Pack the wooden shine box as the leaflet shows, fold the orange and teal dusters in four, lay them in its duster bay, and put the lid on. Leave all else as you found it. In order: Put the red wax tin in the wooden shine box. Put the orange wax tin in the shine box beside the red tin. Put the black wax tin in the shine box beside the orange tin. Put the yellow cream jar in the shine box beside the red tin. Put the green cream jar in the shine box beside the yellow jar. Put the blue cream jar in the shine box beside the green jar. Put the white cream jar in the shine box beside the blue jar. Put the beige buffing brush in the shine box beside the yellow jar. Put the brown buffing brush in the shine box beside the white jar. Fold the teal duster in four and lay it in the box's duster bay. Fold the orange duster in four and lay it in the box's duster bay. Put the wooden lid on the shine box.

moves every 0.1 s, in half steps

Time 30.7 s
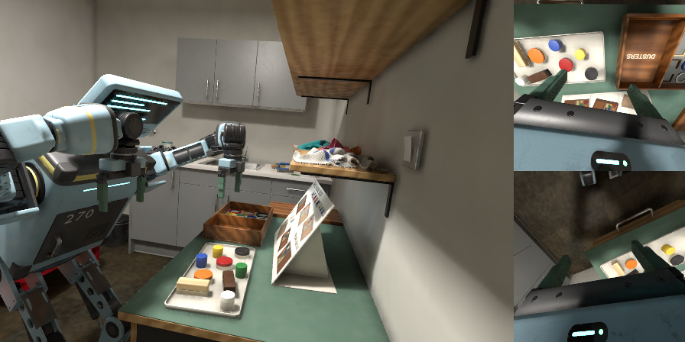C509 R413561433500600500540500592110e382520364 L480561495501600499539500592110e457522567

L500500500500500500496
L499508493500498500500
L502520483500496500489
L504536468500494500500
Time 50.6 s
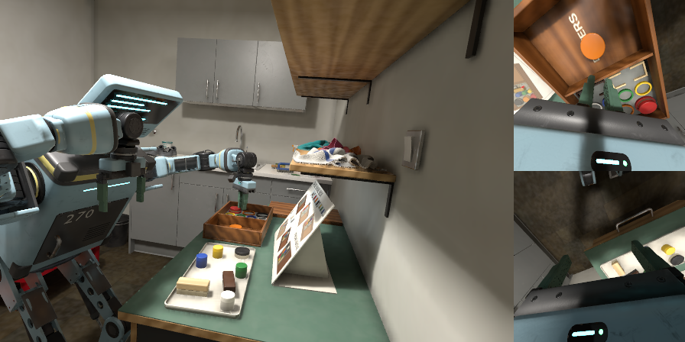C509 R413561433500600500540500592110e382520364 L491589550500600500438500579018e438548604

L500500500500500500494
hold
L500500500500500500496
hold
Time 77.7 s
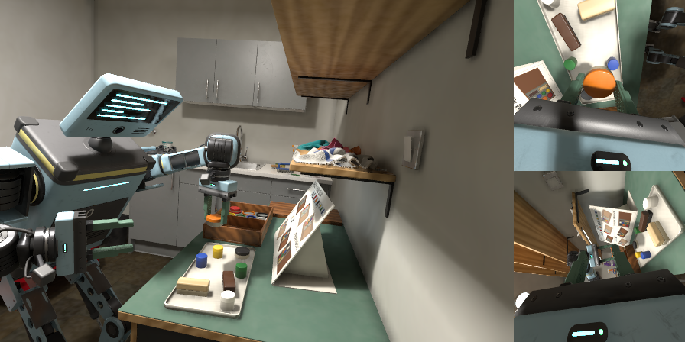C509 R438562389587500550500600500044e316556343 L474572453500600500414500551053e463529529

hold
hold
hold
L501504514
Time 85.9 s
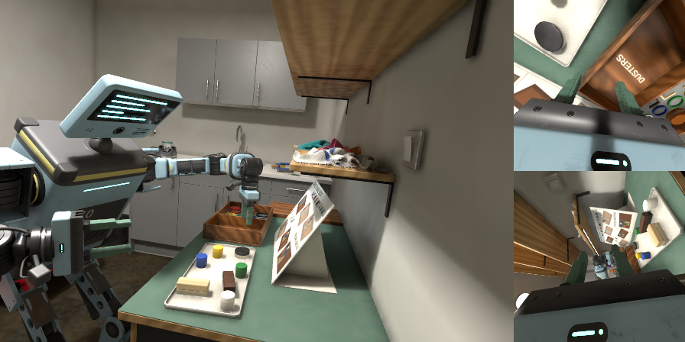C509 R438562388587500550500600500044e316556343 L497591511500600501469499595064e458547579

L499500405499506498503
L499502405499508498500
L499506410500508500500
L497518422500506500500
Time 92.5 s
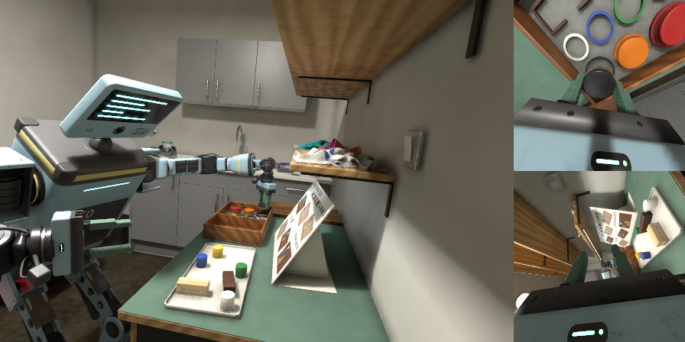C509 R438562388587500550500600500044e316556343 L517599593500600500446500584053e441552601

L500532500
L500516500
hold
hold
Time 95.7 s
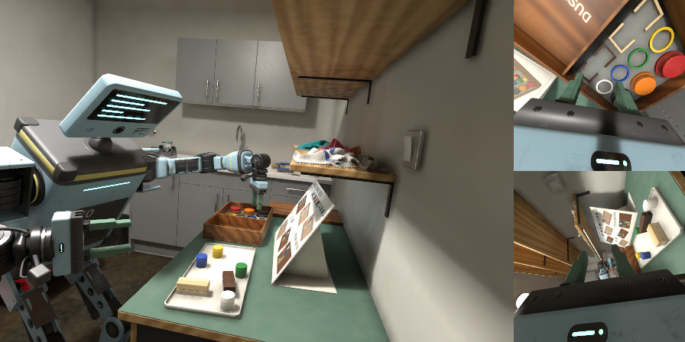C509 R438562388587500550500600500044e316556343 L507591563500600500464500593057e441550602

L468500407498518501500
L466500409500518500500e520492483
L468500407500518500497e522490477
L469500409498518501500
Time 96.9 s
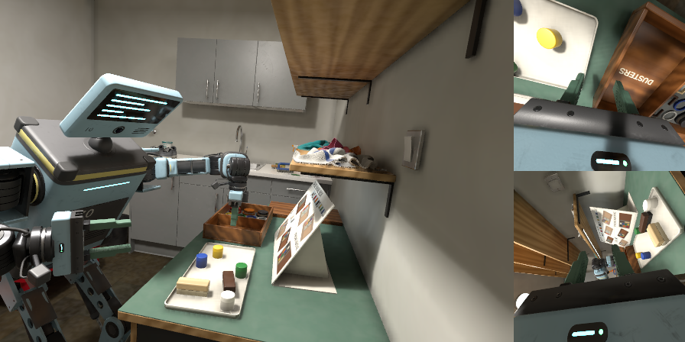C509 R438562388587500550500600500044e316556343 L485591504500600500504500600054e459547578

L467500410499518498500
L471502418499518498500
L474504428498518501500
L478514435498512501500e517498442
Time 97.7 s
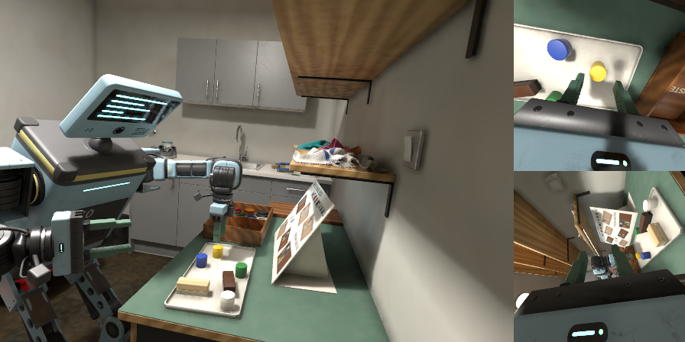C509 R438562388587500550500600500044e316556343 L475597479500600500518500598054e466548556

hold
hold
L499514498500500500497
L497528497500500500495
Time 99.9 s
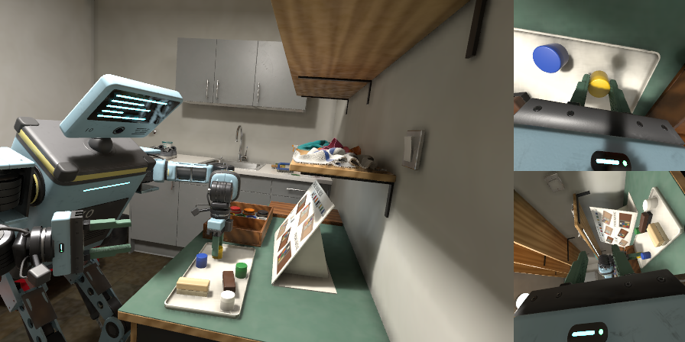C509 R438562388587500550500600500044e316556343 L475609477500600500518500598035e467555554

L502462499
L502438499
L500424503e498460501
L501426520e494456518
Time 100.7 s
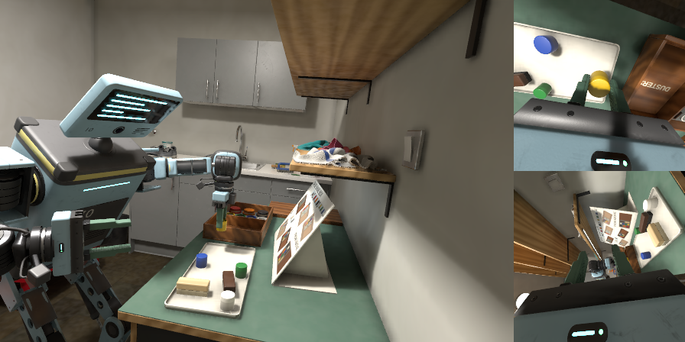C509 R438562388587500550500600500044e316556343 L475589492500600500513500599035e463545566

L500502585501492502500
L502500584500492500500
L500500585500492500500
L500500585501492502500
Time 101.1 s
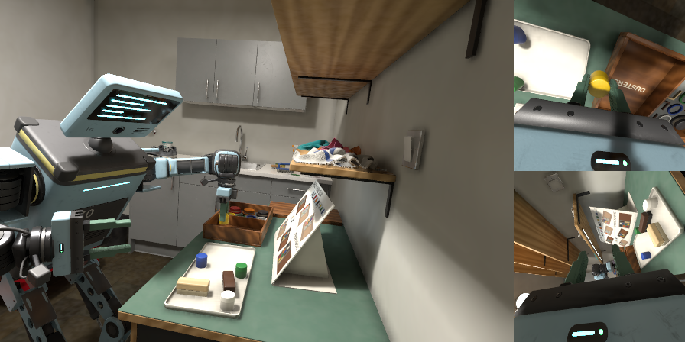C509 R438562388587500550500600500044e316556343 L475589511500600500507500600035e456547583

L500500585501492502500
L502498584500492500500
L502498584500492500500
L500500585500492500500
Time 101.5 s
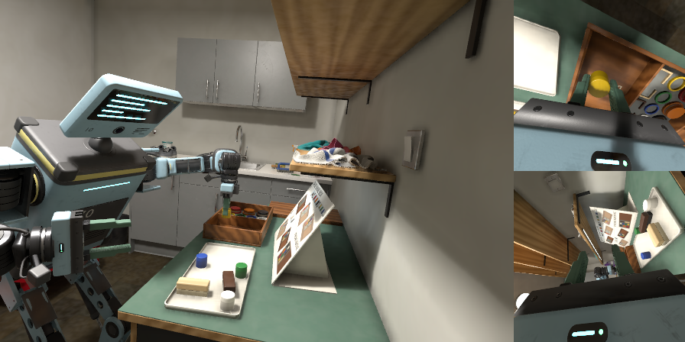C509 R438562388587500550500600500044e316556343 L476589529500600499501501600035e446549597

L500500585500492500500
L500500585503492500500
L502500584503492500500
L502500584500492500500
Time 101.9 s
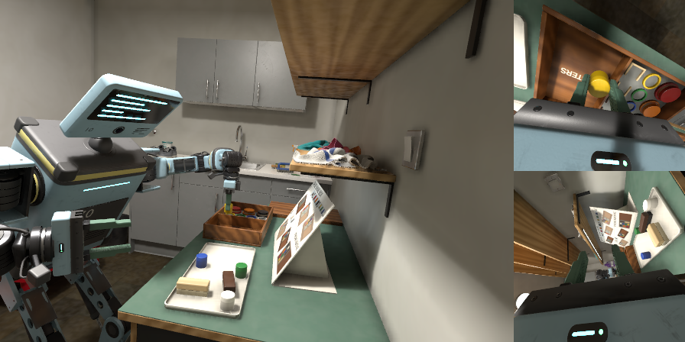C509 R438562388587500550500600500044e316556343 L476589547500600500495500600035e434551608

L500500585500492500500
L500500585500492500500
L502500584500492500500
L502500584500492500500
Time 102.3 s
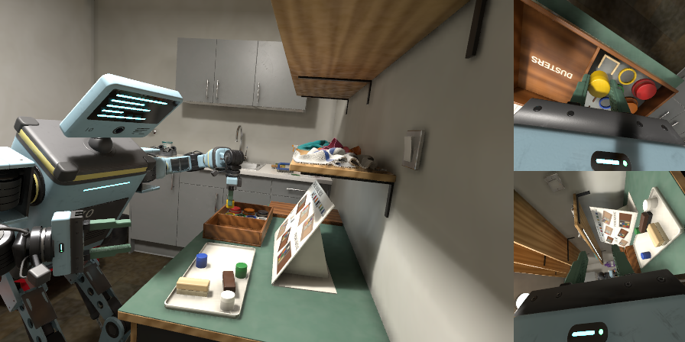C509 R438562388587500550500600500044e316556343 L477589566500600499489501599035e421552615

L502500584502492499500e455508521
L499508581503492500500e458510519
L500520572501492502500e463508515
L500538547500494500500e472504513
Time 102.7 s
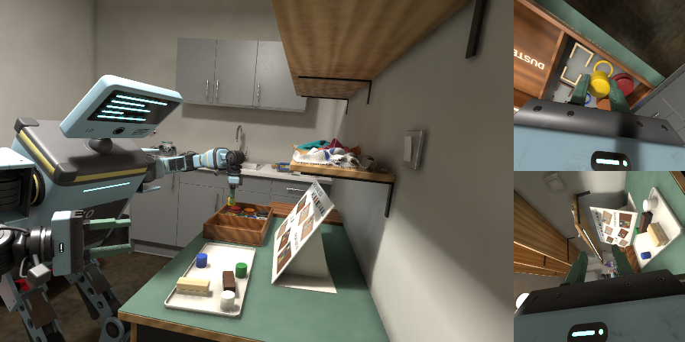C509 R438562388587500550500600500044e316556343 L477592582500600500484500599035e412553619

L499554521e479506509
L501548504
L500534500
L499518498
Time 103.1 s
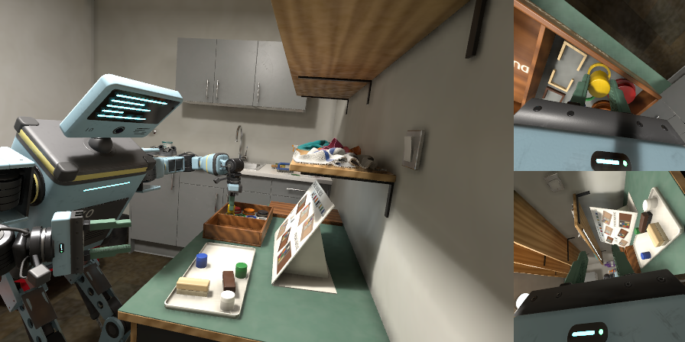C509 R438562388587500550500600500044e316556343 L477601583500600500483500599035e409554620

hold
hold
L500498500
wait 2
L500504500
L500510500
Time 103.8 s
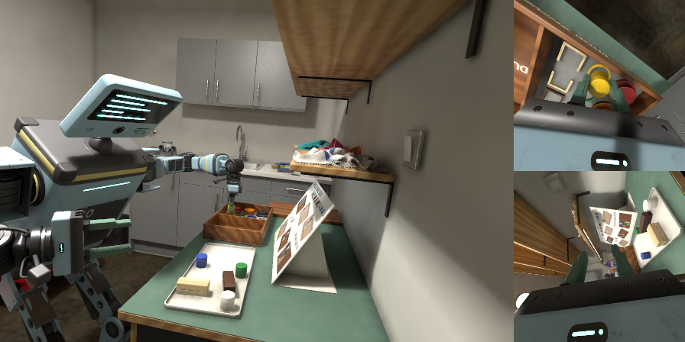C509 R438562388587500550500600500044e316556343 L477602583500600500483500599035e409554620

L500516500
L500518500
L500514500
L498516501
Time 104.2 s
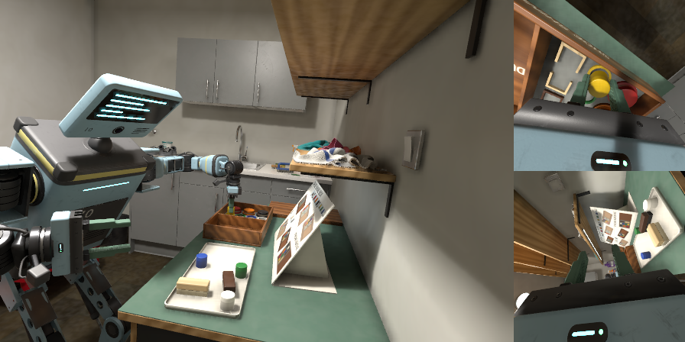C509 R438562388587500550500600500044e316556343 L477604583501600500483500599035e409554620

L498518501
hold
hold
L500512500
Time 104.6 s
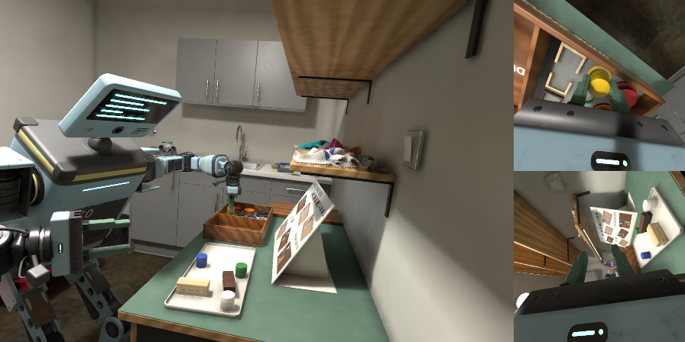C509 R438562388587500550500600500044e316556343 L477604583501600501483500599035e408554620

L500508500
L500502500
L500496500
L497494500
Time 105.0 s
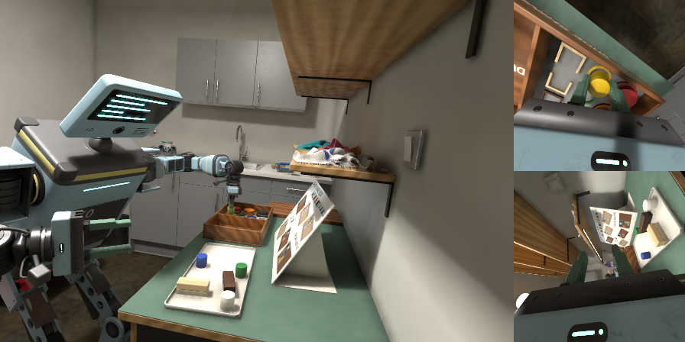C509 R438562388587500550500600500044e316556343 L477604583500600500483500599035e409554620

L496494498
hold
hold
L500500500
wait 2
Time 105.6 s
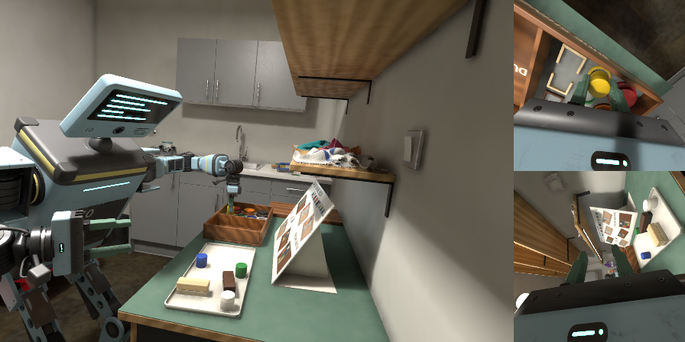C509 R438562388587500550500600500044e316556343 L476603583500600500483500599035e408554620

L500504500
L500506500
L500510500
L500512500
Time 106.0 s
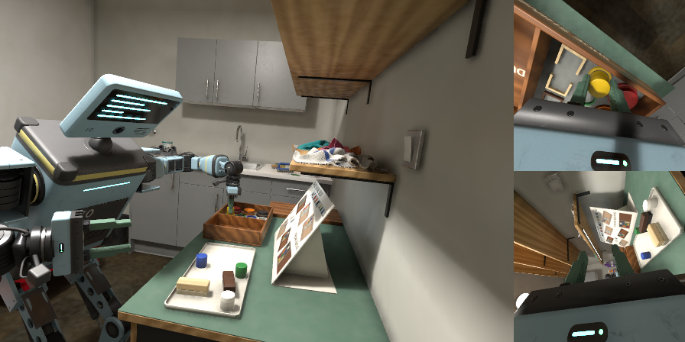C509 R438562388587500550500600500044e316556343 L476605583500600500483500599035e408554620

L500512500
L500508500
hold
hold
L500504500500500500510
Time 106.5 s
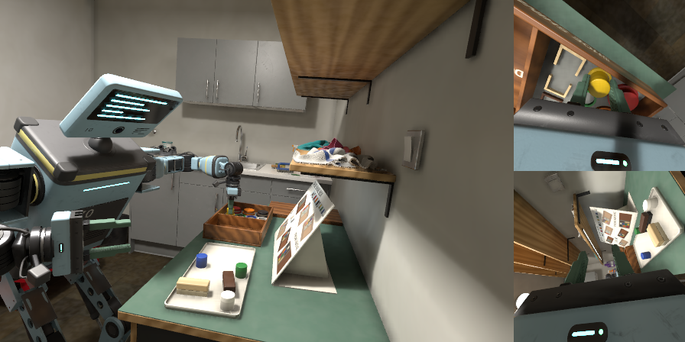C509 R438562388587500550500600500044e316556343 L476605583500600500483500599035e408554620

L500504500500500500507
hold
hold
hold
hold
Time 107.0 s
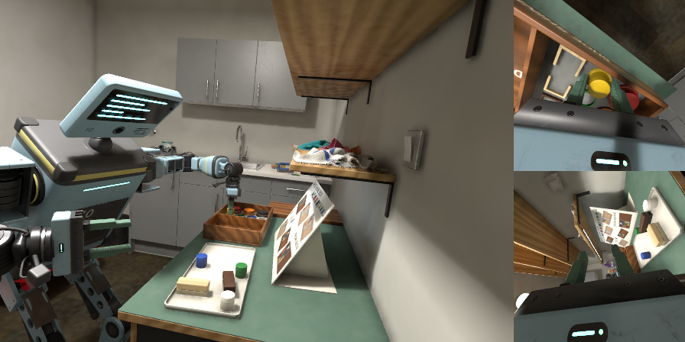C509 R438562388587500550500600500044e316556343 L476606583500600500483500599042e408554620

L500480500
L500458500
L501432492
L505422478
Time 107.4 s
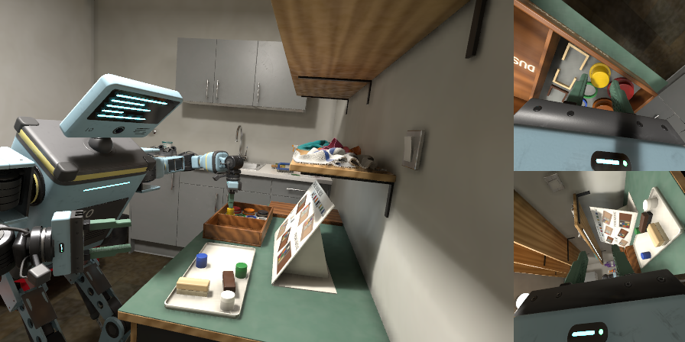C509 R438562388587500550500600500044e316556343 L476595582500600500483500599042e409553620

L510442450500504500500
L516472422500508500503
L516492406500508500500
L516498404501508502500
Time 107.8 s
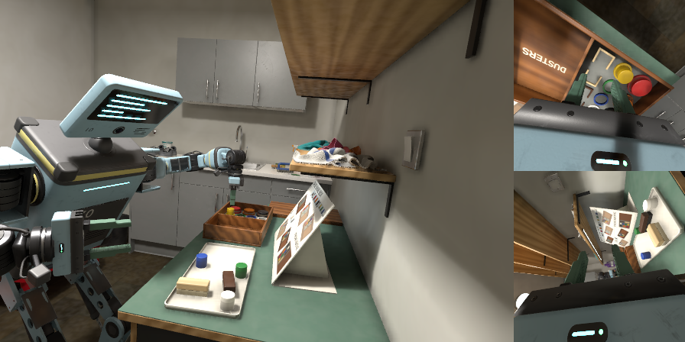C509 R438562388587500549500600500044e316556343 L479589565500600500488500599045e420552616

L516500404500508500500
L518502405500508500500
Re502500499 L518502405498508501500e567488452
L518500405498508501500e566484448
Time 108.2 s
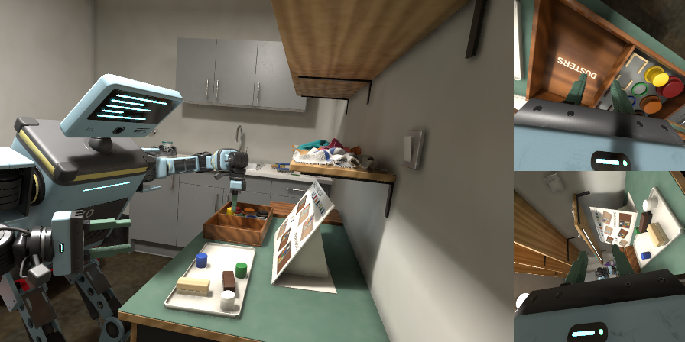C509 R438562388587500550500600500044e316556343 L483589545499600500494500600045e435551606

L518500405499506498500
L516502404500506500503
L518502405500508500500
L518500405499508498500
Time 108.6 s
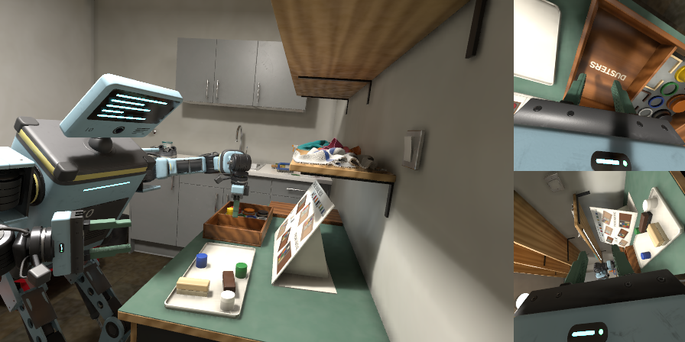C509 R438562388587500549500600500044e316556343 L486589524499600500499500600048e449549593

L518500405499508498500e553490425
L516500404500508500500e547486422
L516500404500508500500
L518502405499506498500
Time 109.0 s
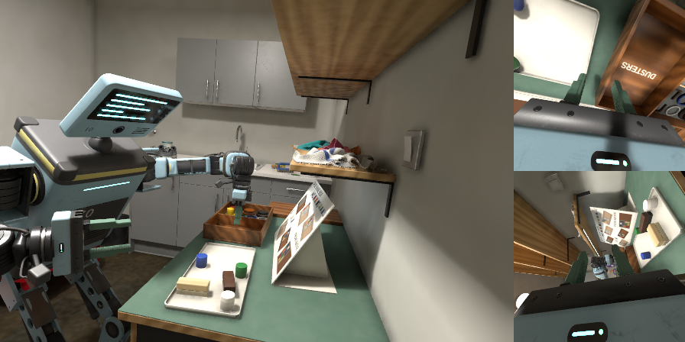C509 R438562388587500549500600500044e316556343 L490589503499600500505500600048e460546576

L518502405499506498503
L518500405499508498500
L516500404499508498500
L516500404500508500500
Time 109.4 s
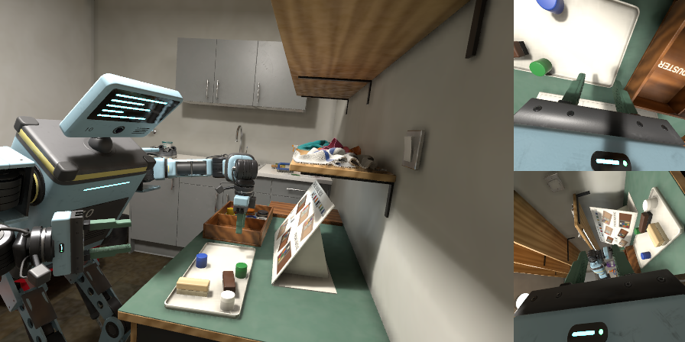C509 R438562388587500549500600500044e316556343 L493589482500600500510500599051e466546557

L518500405500508500500
L518502405499508498500
L516504406499508498500
L516506409499508498500
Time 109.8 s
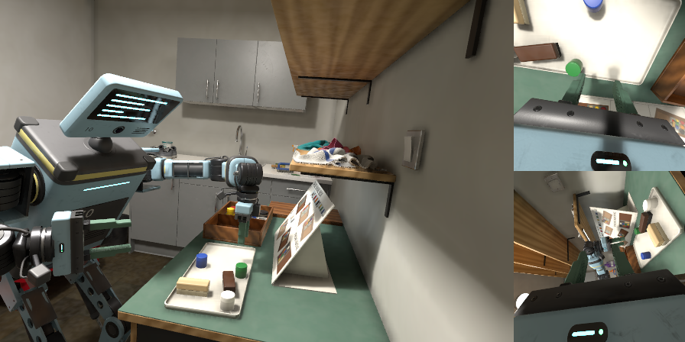C509 R438562388587500549500600500044e316556343 L497590462499600500516500599051e467546535

L510518421
L505530437
L501534457
L500528474
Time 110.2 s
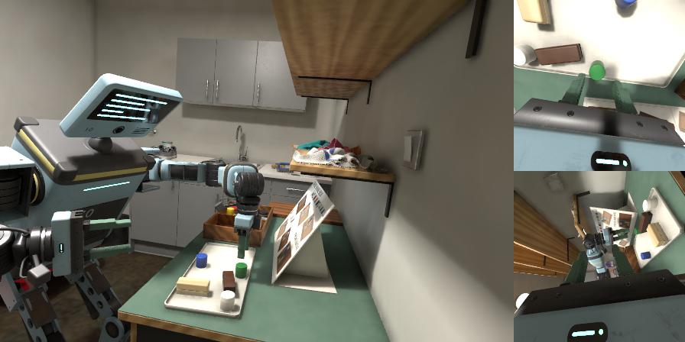C509 R438562388587500549500600500044e316556343 L497596450500600500517500598051e465548520

L500518490
hold
L500500500500502500500
hold
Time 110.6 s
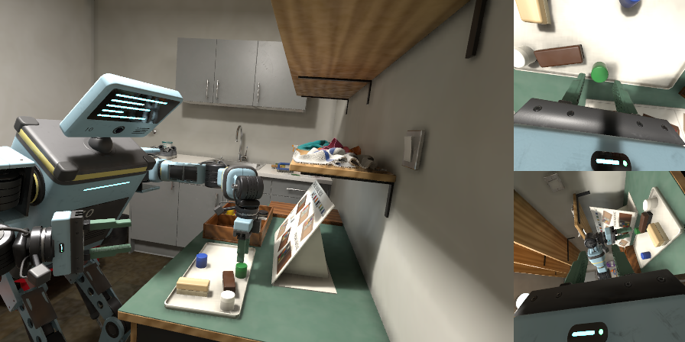C509 R438562388587500550500600500044e316556343 L497597449500600500518500598051e465549519

L500498500500500500500
L500500500
L500512500
L500528500500500500496
L501544502
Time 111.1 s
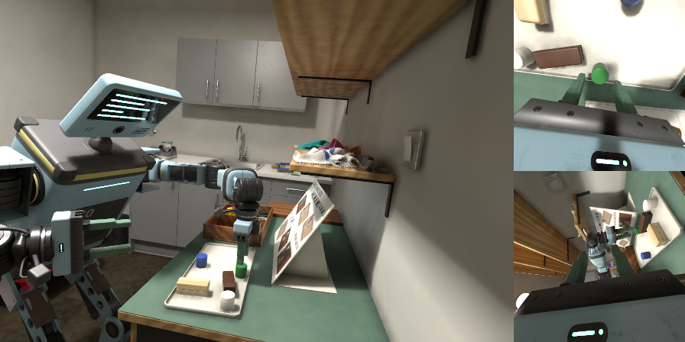C509 R438562388587500550500600500044e316556343 L497600449500600500518500598046e465550519

L500552503
L500544503
L500528500
L500512500
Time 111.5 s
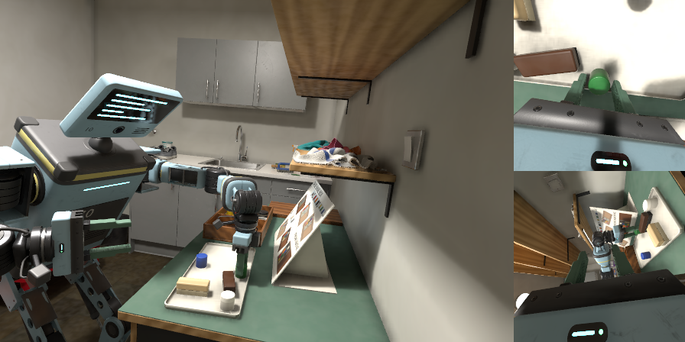C509 R438562388587500550500600500044e316556343 L497609449500600500518500598047e465555520

hold
hold
L500500500500500500460
L500500500500500500460
L500500500500500500460
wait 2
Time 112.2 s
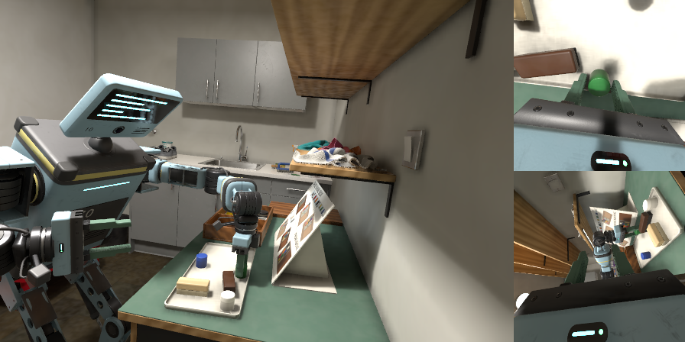C509 R438562388587500550500600500044e316556343 L497609449500600500518500598038e465555520

hold
L500500500500500500490
L500500500500500500490
L500500500500500500490
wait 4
L500482500
L500462500
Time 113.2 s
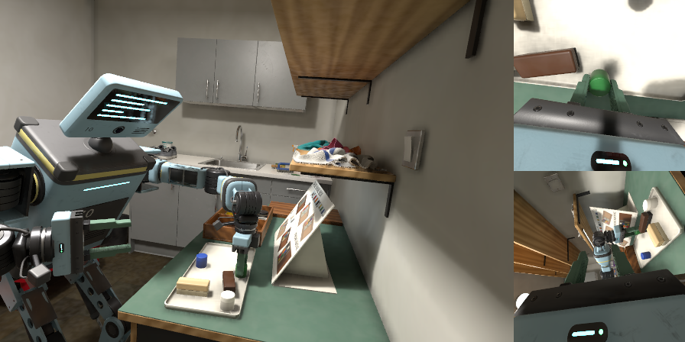C509 R438562388587500550500600500044e316556343 L497608449500600500518500598035e465555520

L502438499e499460498
L500426503
L498426520
L498440541500498500500
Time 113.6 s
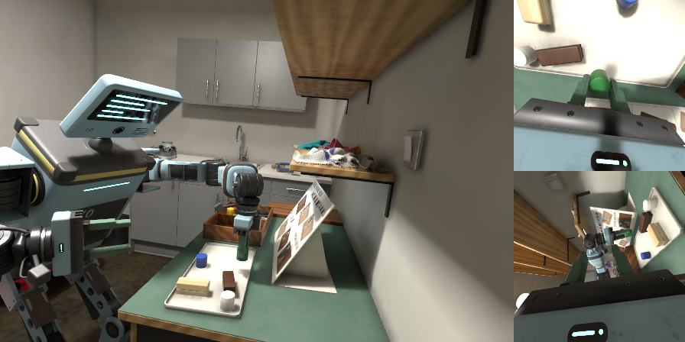C509 R438562388587500550500600500044e316556343 L497594451500600500518500598035e465546521

L497464562500496500500
L496488576501494502500
L494498583501492502500
L495500585498492501500
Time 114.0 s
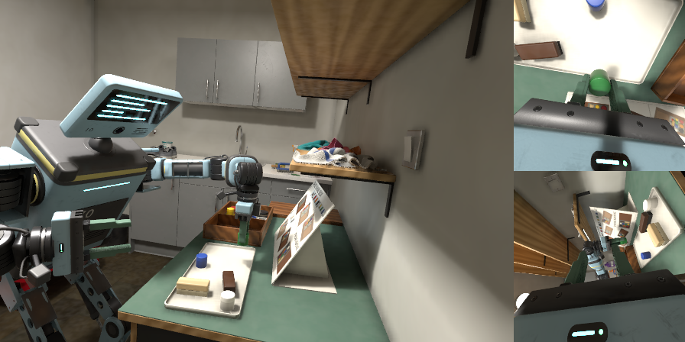C509 R438562388587500550500600500044e316556343 L496589466500600500514500599035e467545537

L495500585498494501500
L495502585501494502500
L494500583501494502500
L495500582501492502500
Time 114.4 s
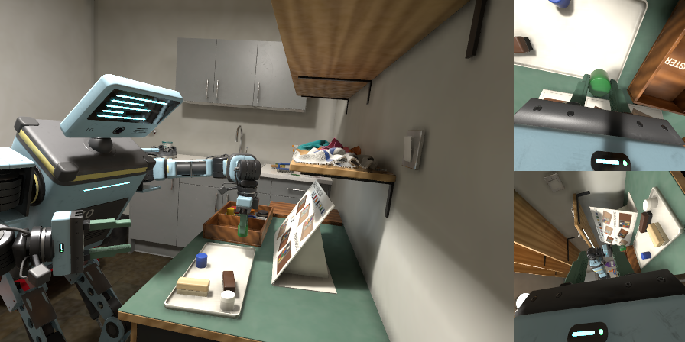C509 R438562388587500550500600500044e316556343 L495589484500600500509500600035e466546555

L496500583500492500500
L495500585500494500500
L495498585501494502500
L494500583501494502500e472500567
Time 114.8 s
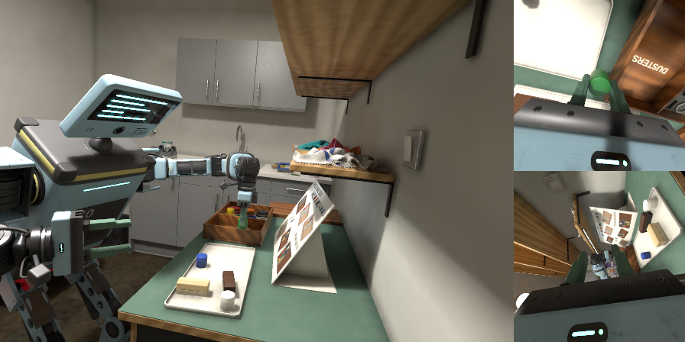C509 R438562388587500550500600500044e316556343 L495589503500600500504500600035e462547572

L494500583500494500500e466496569
L495500585500494500500
L496498583501494502500
L495500582501494502500
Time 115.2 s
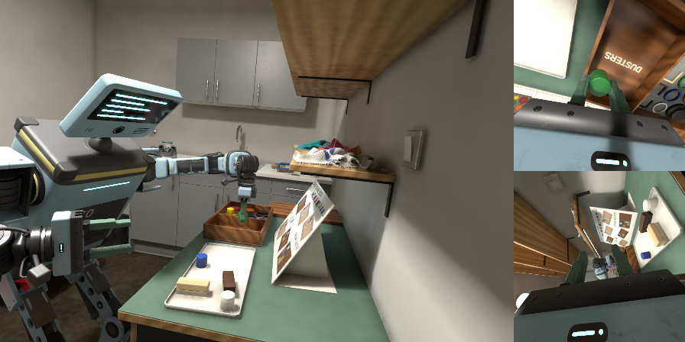C509 R438562388587500550500600500044e316556343 L494589521500600500499500600035e454548586

L494500583500494500500
L495500585500494500500
L495500585500492500500
L495500582500492500500
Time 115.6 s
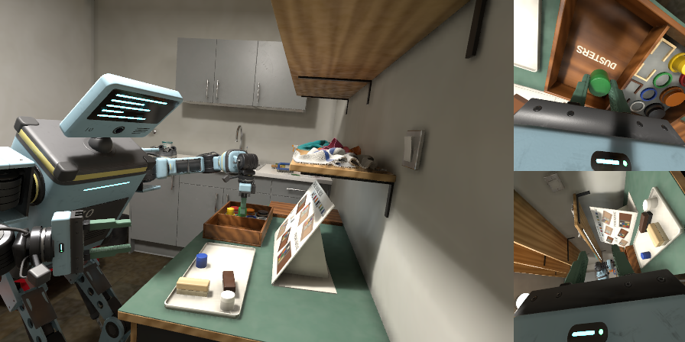C509 R438562388587500550500600500044e316556343 L492589539500600499494501600035e445549598

L495500582500494500500
L495498585503494500500
L495498585503494500500
L496500583500494500500
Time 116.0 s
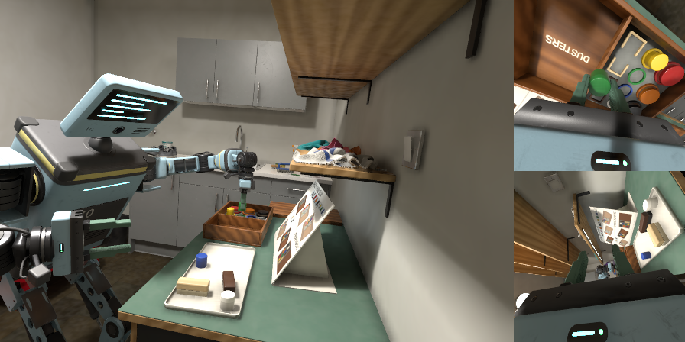C509 R438562388587500550500600500044e316556343 L491589557500600500490500599035e435551607

L496500583500494500500
L494502583500492500500
L495510579500494500500
L496524571500494500500
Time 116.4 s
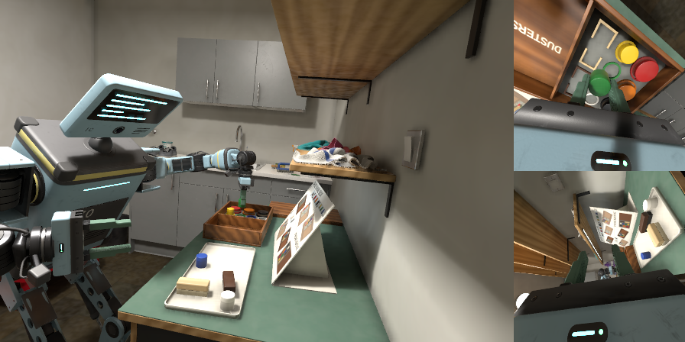C509 R438562388587500550500600500044e316556343 L490590575500600499485501599035e425552613

L496542545
L498552520
L501546504
L500534500
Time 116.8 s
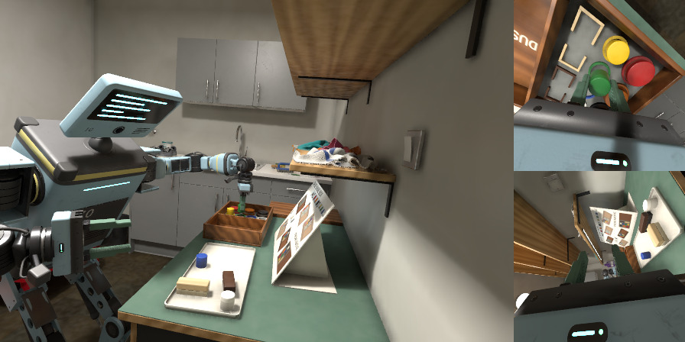C509 R438562388587500550500600500044e316556343 L490600581500600500483500599035e421553615

L499518498
hold
hold
L500502500
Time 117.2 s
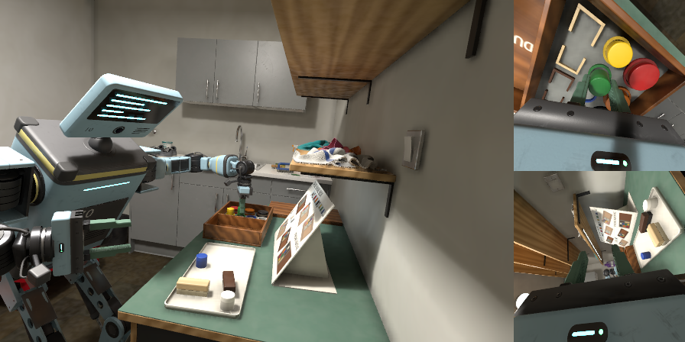C509 R438562388587500550500600500044e316556343 L490602581500600500483500599035e421553615

L500508500
L500514500
L500518500
L500514500
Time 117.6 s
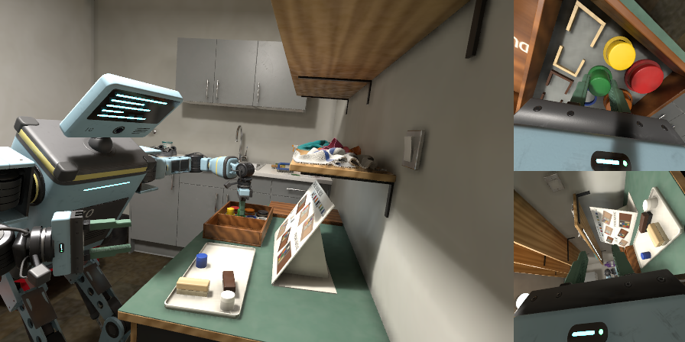C509 R438562388587500550500600500044e316556343 L490605581500600500483500599035e421553615

L500508500
hold
L500504500
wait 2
L500506500500500500510
L500506500500500500507
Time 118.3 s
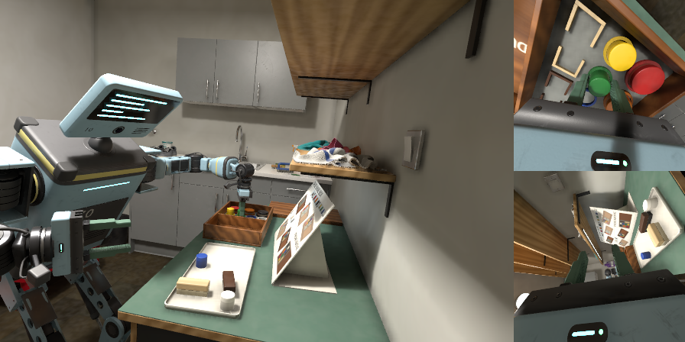C509 R438562388587500550500600500044e316556343 L490606581500600500483500599045e421553615

hold
hold
hold
hold
L500478500
